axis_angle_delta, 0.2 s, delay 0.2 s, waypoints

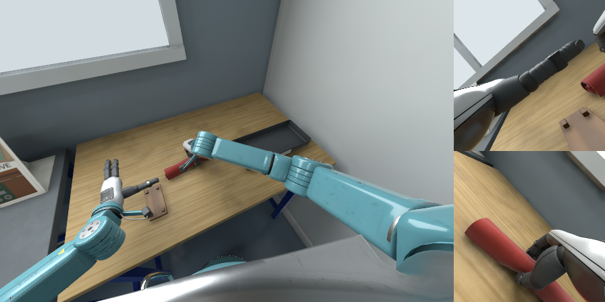R 532 42 866, 5 2 -100, 92 38 5, 28, tips 15 21 125, 22 64 126, 4 65 126. L 428 269 902, 47 7 -88, -82 -33 -47, 96, tips 123 -15 39, 27 -143 97, 4 -154 102. Base. Head -12 52. Camera 125 -15 1409, 61 -12 -78, -20 -98 0

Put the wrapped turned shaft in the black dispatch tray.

right position: 0.0 -0.1 0.0; rotation: 0.03 -0.90 0.44 0.1; gripper: 1.1; thumb: 0.3 3.3 -1.0; index: -0.1 -2.1 -0.8; middle: 0.0 -1.1 -0.4
left position: -0.1 0.0 0.0; rotation: 0.49 -0.86 0.10 0.3; thumb: 0.0 0.0 0.0; index: 0.0 0.1 0.0; middle: 0.0 0.1 0.1
base: 0.0 0.0 0.0
